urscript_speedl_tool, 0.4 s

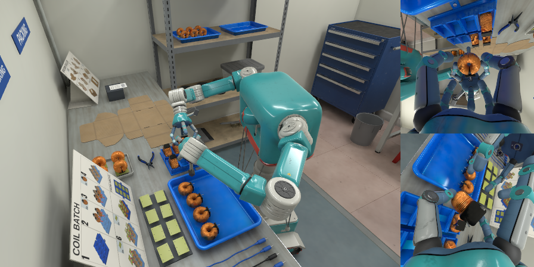R -79 642 836, 16 63 -76, -98 1 -20, 55, tips 0 -34 123, 98 0 107, 0 34 123, -96 0 108. L -64 622 776, -15 57 81, -67 54 -51, 69, tips 0 41 124, 41 0 123, 0 -41 123, -41 0 123. Base. Camera 1604, -1 58 81, 100 2 0

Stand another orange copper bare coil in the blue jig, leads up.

speedl(in_tool([-0.028, 0.010, -0.011, -0.57, -0.31, 0.76]), a=5) # right
rq_move(173) # right
set_thumb([0.000, 0.000, 0.000]) # right
set_index([0.000, 0.000, 0.000]) # right
set_middle([0.000, 0.000, 0.000]) # right
set_ring([0.000, 0.000, 0.000]) # right
speedl(in_tool([0.051, 0.068, -0.005, -0.04, 0.73, 0.84]), a=5) # left
rq_move(116) # left
set_thumb([0.000, 0.000, 0.000]) # left
set_index([0.000, 0.000, 0.000]) # left
set_middle([0.000, 0.000, 0.000]) # left
set_ring([0.000, 0.000, 0.000]) # left
set_base([0.000, 0.000, 0.000])
